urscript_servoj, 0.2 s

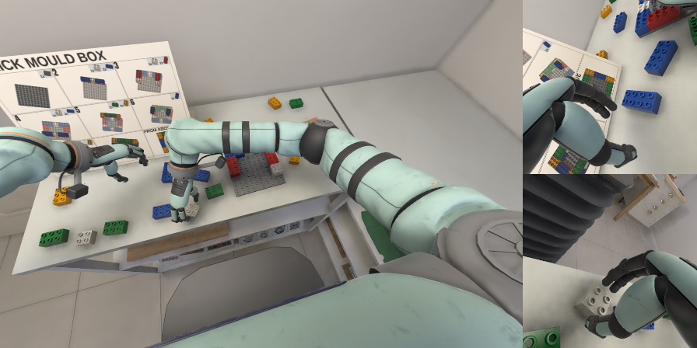R joints 72 14 -67 82 125 -92 -43, 348 101 29, 0 0 -100, -82 58 0, 40, tips 13 14 104, 20 67 105, 6 68 105. L joints 42 72 -39 119 88 -63 24, 464 221 86, 0 0 -100, -70 71 0, 46, tips 13 -10 104, 20 -69 105, 6 -69 106. Torso joints 224. Base. Head -15 53. Camera 140 -18 529, 46 -16 -87, -26 -96 4
servoj([1.2562, 0.2484, -1.1728, 1.4349, 2.1789, -1.6081, -0.7505]) # right
rq_move(128) # right
set_thumb([0.013, 0.014, 0.104]) # right
set_index([0.020, 0.067, 0.105]) # right
set_middle([0.006, 0.068, 0.105]) # right
servoj([0.7250, 1.2642, -0.6761, 2.0830, 1.5371, -1.0920, 0.4177]) # left
rq_move(108) # left
set_thumb([0.013, -0.010, 0.104]) # left
set_index([0.020, -0.069, 0.105]) # left
set_middle([0.006, -0.069, 0.106]) # left
set_torso([0.224])
set_base([0.000, 0.000, 0.0000])
set_head([-0.2703, 0.9187])

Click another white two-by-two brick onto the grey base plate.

servoj([1.2411, 0.2387, -1.1783, 1.4167, 2.1643, -1.6027, -0.7681]) # right
rq_move(145) # right
set_thumb([0.013, 0.017, 0.104]) # right
set_index([0.020, 0.062, 0.105]) # right
set_middle([0.006, 0.064, 0.105]) # right
rq_move(107) # left
set_thumb([0.012, -0.009, 0.104]) # left
set_middle([0.005, -0.069, 0.105]) # left
set_base([0.000, 0.000, -0.0005])
